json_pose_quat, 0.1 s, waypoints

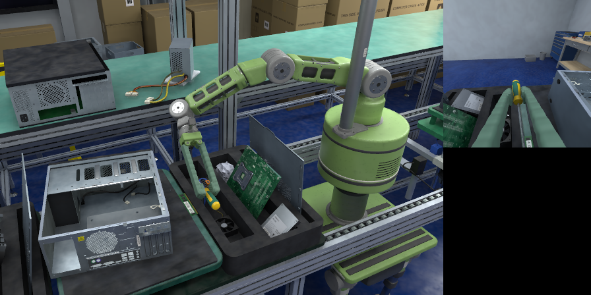R -67 778 1003, -86 8 -50, 2 99 12, 25. Camera -1045 1199 1846, 76 -37 -53, -44 -90 0
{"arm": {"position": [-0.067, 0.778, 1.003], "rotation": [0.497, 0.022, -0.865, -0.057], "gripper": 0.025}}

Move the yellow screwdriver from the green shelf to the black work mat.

{"arm": {"position": [-0.107, 0.836, 0.939], "rotation": [0.497, -0.024, -0.862, -0.091], "gripper": 0.000}}
